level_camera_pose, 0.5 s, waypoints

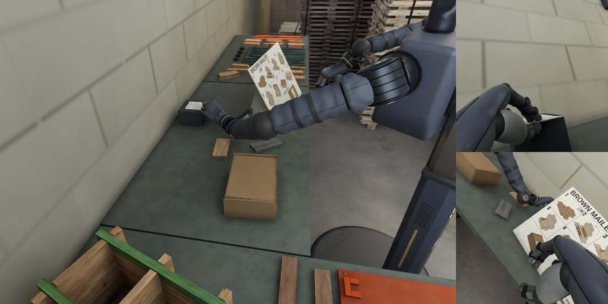R 408 572 1233, -14 99 -2, -98 -14 -14, 31, tips 15 24 124, 24 70 125, 6 70 125, -10 40 66, -22 39 60. L -111 627 1239, -42 40 82, 55 82 -12, 1, tips 16 -39 124, 23 -51 125, 7 -58 126, -10 -40 65, -21 -39 59. Base. Camera 1528, -2 58 82, 100 4 0
R602643558486599498402486486031t500500500i500500500m500500500r500500500l500500500 L472657560458540582555582488001t500500500i500500500m500500500r500500500l500500500 B500500500

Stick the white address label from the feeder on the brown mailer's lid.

Ri500499500l501500500 L473654559458540582556582488000t502481492i498509496m499514493r500500494l501500496
